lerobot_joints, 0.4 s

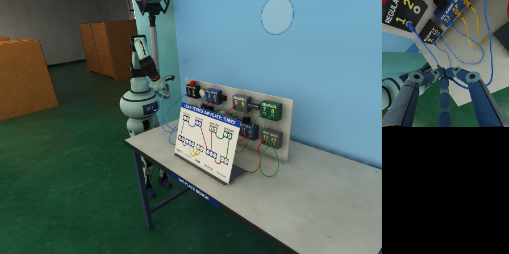R joints 26 44 62 25 90 45, 545 -159 289, -10 48 -87, 22 -84 -49, 6, tips 0 -12 146, 10 3 145, -10 3 145. Torso joints 318. Base. Camera 1738 -1033 738, -68 60 -41, 68 73 -7
{"j1.pos": 26.3, "j2.pos": 44.1, "j3.pos": 61.9, "j4.pos": 24.7, "j5.pos": 89.6, "j6.pos": 44.8, "grip.pos": 4, "thumb_x.pos": 0.0, "thumb_y.pos": -11.9, "thumb_z.pos": 146.3, "index_x.pos": 9.9, "index_y.pos": 2.8, "index_z.pos": 144.8, "middle_x.pos": -10.2, "middle_y.pos": 3.4, "middle_z.pos": 144.7, "t1.pos": 318.4, "forward.pos": 0.0, "left.pos": 0.0, "turn_left.pos": 0.0}

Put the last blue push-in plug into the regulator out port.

{"j1.pos": 22.2, "j2.pos": 46.1, "j3.pos": 62.3, "j4.pos": 34.9, "j5.pos": 88.7, "j6.pos": 60.5, "grip.pos": 0, "thumb_x.pos": 0.0, "thumb_y.pos": -11.8, "thumb_z.pos": 146.3, "index_x.pos": 0.1, "index_y.pos": 2.3, "index_z.pos": 140.3, "middle_x.pos": -0.3, "middle_y.pos": 2.6, "middle_z.pos": 140.3, "t1.pos": 318.3, "forward.pos": 0.0, "left.pos": 0.0, "turn_left.pos": 0.0}
